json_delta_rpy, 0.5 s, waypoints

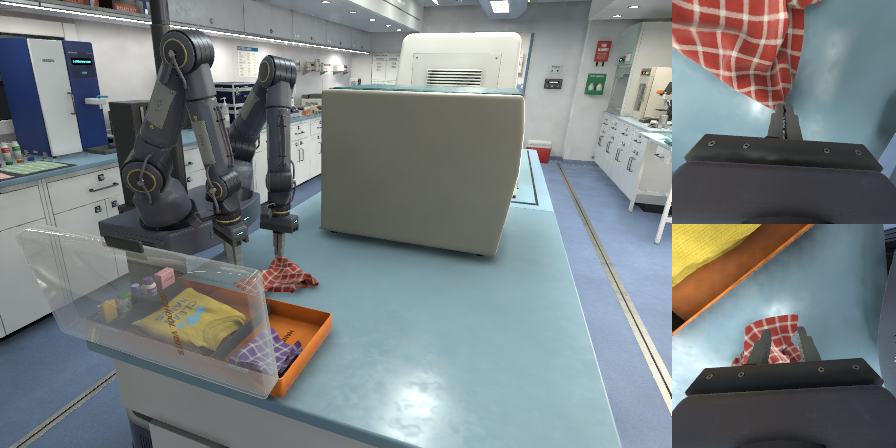R 287 -161 82, 0 10 -100, -89 45 5, 37. L 320 25 43, 0 -7 -100, -100 0 0, 2. Base. Camera 932 -1031 579, -35 87 -34, 93 38 2

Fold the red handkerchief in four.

{"right": {"position": {"x": 1.0, "y": 19.7, "z": -57.6}, "rotation": {"roll": -2.4, "pitch": -0.4, "yaw": 5.1}}, "left": {"position": {"x": 0.1, "y": 0.3, "z": -0.1}, "grip": 0.00}}
